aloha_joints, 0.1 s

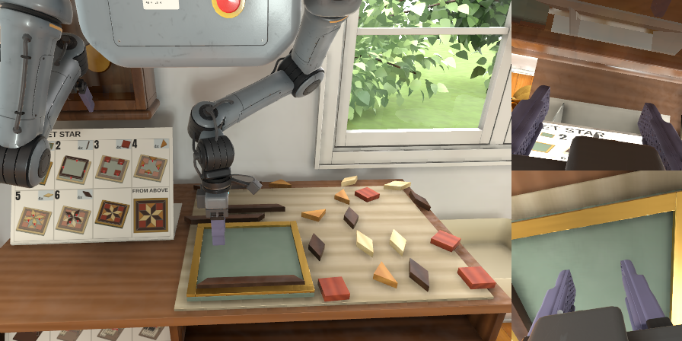R joints 49 1 -123 108 -72 -49 111, 87 -15 73, 0 0 -100, 100 1 0, 50. L joints -18 14 8 144 83 -105 -76, 336 380 323, 56 0 -83, 0 -100 0, 94. Torso joints 566. Base. Camera -678 -65 595, 90 -5 -42, -5 -100 0
[-0.310, 0.253, 0.136, 2.509, 1.455, -1.838, -1.334, 1.00, 0.852, 0.018, -2.154, 1.889, -1.263, -0.862, 1.946, 0.53, 0.566, 0.000, 0.000, 0.000]

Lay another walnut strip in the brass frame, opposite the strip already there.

[-0.310, 0.253, 0.137, 2.509, 1.455, -1.839, -1.333, 1.00, 0.932, 0.058, -2.082, 1.820, -1.203, -0.750, 1.772, 0.53, 0.566, 0.000, 0.000, 0.000]
